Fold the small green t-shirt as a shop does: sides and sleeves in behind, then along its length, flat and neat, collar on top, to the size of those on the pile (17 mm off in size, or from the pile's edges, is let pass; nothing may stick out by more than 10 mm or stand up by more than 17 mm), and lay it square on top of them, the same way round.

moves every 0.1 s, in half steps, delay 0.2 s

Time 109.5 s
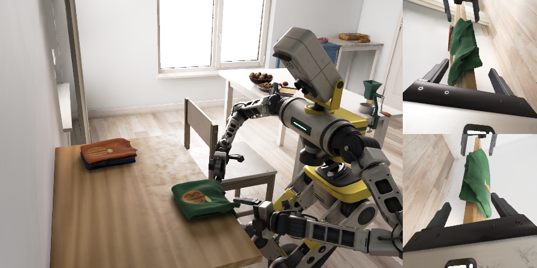C524 R521680532483526405496403475093e554647649 L537680489425526560520597484093e638648421

R502500471 L483498521e436456478
R502500471e450474474 L484502520e441464486
R501500475e456474475 L487502518e455480496
R501500481e467480479 L488502515e468490501
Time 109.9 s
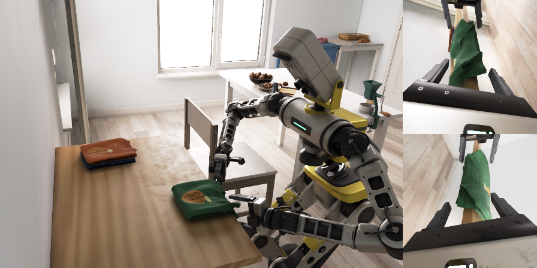C524 R521680526483526405496403475093e544643644 L533680494424525560520597484093e625640417

R501502487e480490486 L491502512
R500500494 L495500507
R501496498 L501494503
R502492501500500500492 L504490501500500500492
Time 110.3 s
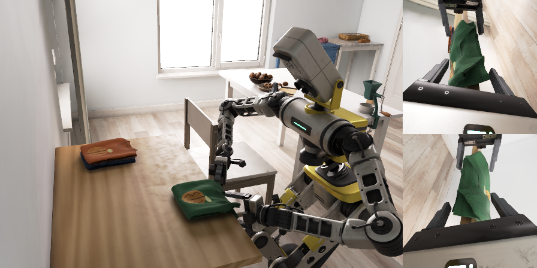C524 R521680522483526405496403475093e539640641 L531680497425526560520597484093e620639417

R501490503 L503492499
R501490503500500500485 L503492499500500500492
R503490503 L503490499
R501490503500500500492 L503490499500500500492
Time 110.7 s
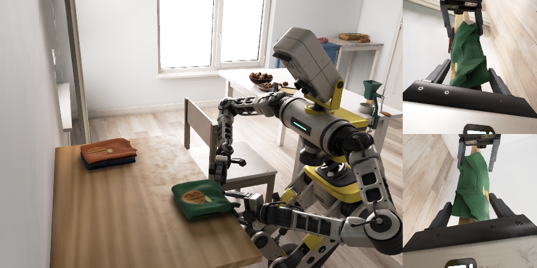C524 R522678522483526405496403475076e538638642 L531678497424526560520597484077e620637416

R501490503 L504490500
R501490503500500500492 L503490499500500500491
R503492503500500504500 L503492499497500503500
R503494503502500507493 L504494500494500504494
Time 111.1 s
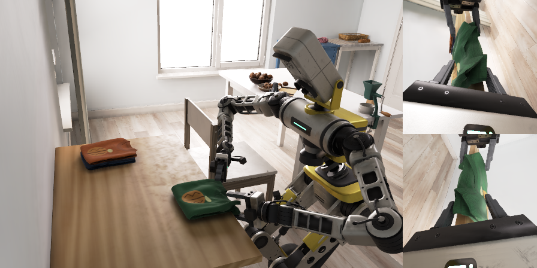C524 R522676523483526405496403474060e538636642 L532676497424526560520597484060e620635416

R503494503501500509500 L504494501493500506500
R504494501501500509494 L504494501493500506492
R506494502503500508500 L504494501492500505493
R504492501503500510493 L504494500492500503494
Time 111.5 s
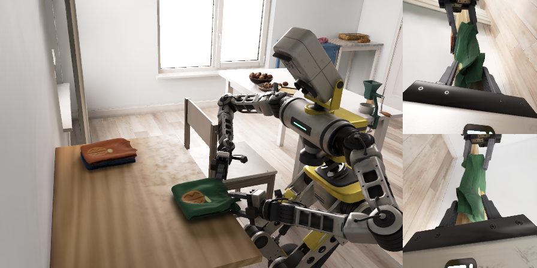C524 R523675524481525405501403474047e538634643 L533675497424526559517596480046e620633415

R504494501501500509500e494486498 L506492502494500504500e495484496
R504496501502500507494 L504494500493500506490e494484498
R501498503 L503500499497500503494
R501504503
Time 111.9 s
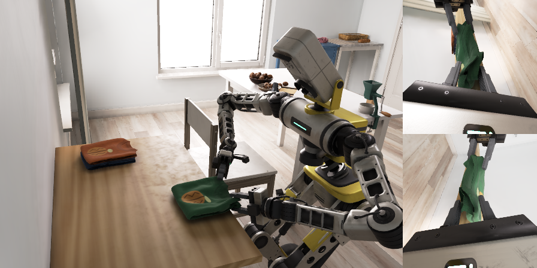C524 R524673524479526406507404472034e536631642 L534673497423526558513596475032e619629415

L500504500
hold
hold
hold
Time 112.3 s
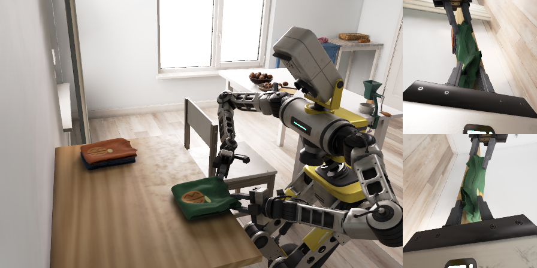C524 R524674524479526406508404472034e537631642 L534674497422526557513596474034e619630415

hold
R500504500500500500493 L502502501500500500493
R501506503500500500487 L503506499500500500490
R501506503 L503506499500500500494
R501506503500500500493 L503506499500500500490
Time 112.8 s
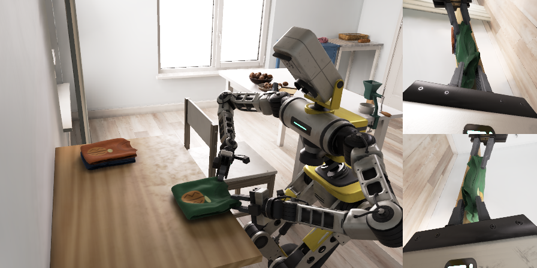C524 R524674525479526406508404472021e537631643 L534674497422526557513596474024e619630415

R501506503 L503508499
R501506503 L503506497
L503504499
hold
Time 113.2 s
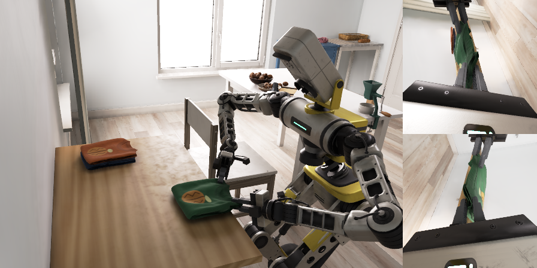C524 R524676525479526406508404472015e537632643 L535676496422526557513596474014e620631415

hold
R500500500500500500495 L500500500500500500495
hold
hold
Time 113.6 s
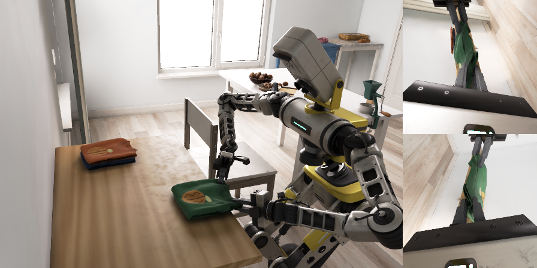C524 R524676525479526406508404472011e538632643 L535676496422526557513596474011e620631415

hold
R502500501500500500495 L500500500500500500495
R502500501500500500495 L500500500500500500495
hold
hold
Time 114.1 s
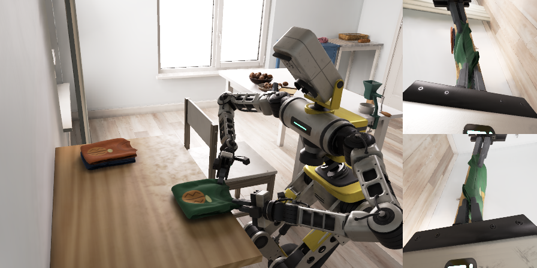C524 R524676525479526406508404472007e538632643 L535676496422526557513596474009e620631415

R498500499
R496496499501500498500 L497496497501500498500
R494492498502498494500 L495492496502500494500
R493490497504498491500 L491488496504500491500
R488488498504500489500 L489488496502500488500
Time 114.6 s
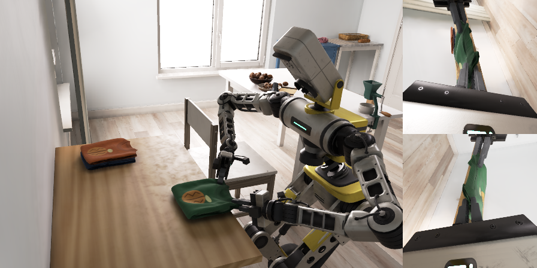C524 R524675525480527406506404471007e537631643 L534675496423527558514596475009e620630415

R487484495505500487500 L487486495503502486500e482466497
R487482495505502487500 L487484495505500487500e479462498
R487480495506502485500e480452486 L487482495506500485500
R485480494506500483500e479446483 L487478495506500483500
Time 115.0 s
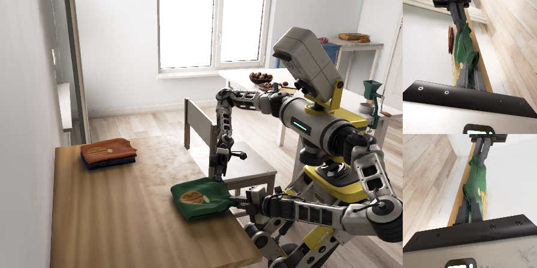C524 R521672524483532407497405468007e534625641 L532672495426532559523595478009e616624414

R482478495507500481500 L485478494507500481500
R484478496507500481500 L485478494505500481500
R485476494508500479500 L485474494506500479500
R486474492508500479500 L485472494508500479500
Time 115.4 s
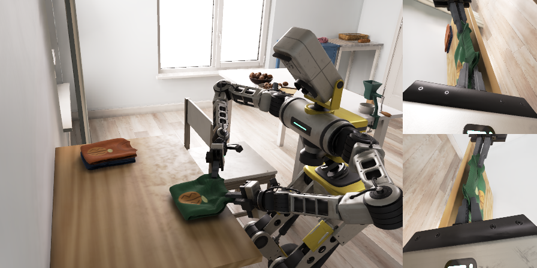C524 R518667523488539409485408463007e531614638 L529667494431539561536592482009e612614415

R485472494508500479500 L485474494509500478500
R487470495509500478500 L485472494509500478500
R487470495509500476500 L485470494509500478500
R487470495509500476500 L487470495507500475500
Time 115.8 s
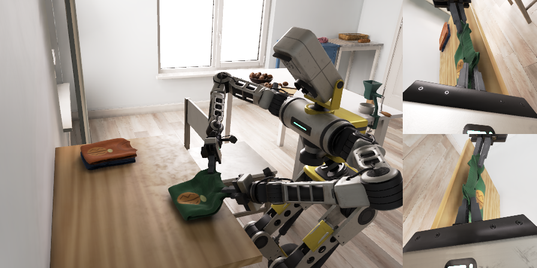C524 R515661522495546411470415458007e529603634 L525661493438546564551585488009e609603417

R487468495509500476500 L489468496507500475500
R489466496509500476500 L491466496509500476500
R491466496509500476500 L491468496509500476500
R493468497509500476500e501474485 L491466496509500476500
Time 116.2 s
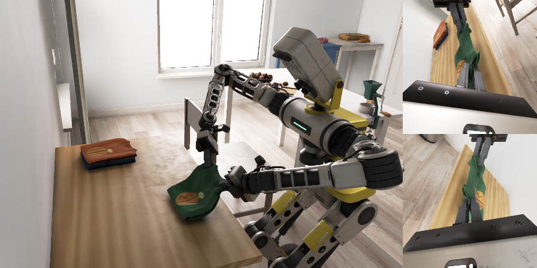C524 R512653520504552415455425452007e529593629 L523654492447552567566575493009e606593420

R493466497509500476500e500486489 L493466497509500476500e493478512
R494466498509500476500e499490491 L494466498509500476500e493486508
R496464499509500476500e497492490 L496466499509500476500e491490507
R496466499509500476500e495496490 L496466499509500476500e492494505
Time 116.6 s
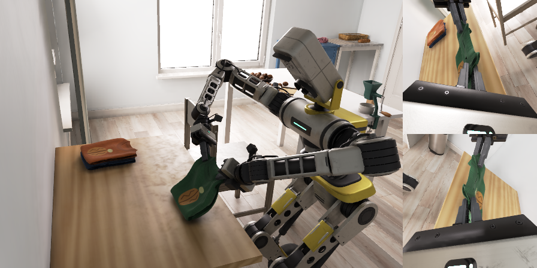C524 R510646520514556419442438447007e529589627 L521646491457556571579562498008e604587423

R496468499509500476500e495500490 L496466499509500476500e490498505
R498466499509500476500e494500489 L498466499509500476500e490500505
R500466500509500476500e494500489 L500466500507500475500e490502503
R502468501509500478500e496498488 L502468501507500477500e490504503
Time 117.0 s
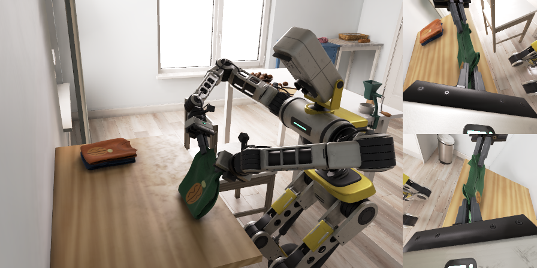C524 R510638520525558423432454443007e528589624 L520638491468558575589546502008e602586424

R502470501507500481500 L502470501507500481500
R504468501506500485500 L502470501508500484500
R504470501504500491500 L502470501
R504472501 L504472501
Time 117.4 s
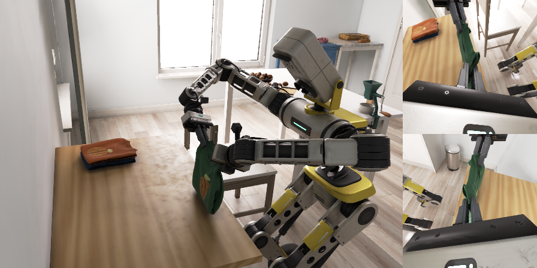C524 R510631520534558426426468441007e527587622 L521631491477558578595532504008e601586425

R506472502 L506472502
R506474502 L506474502
R504478501 L506478502
R504480501 L506478502
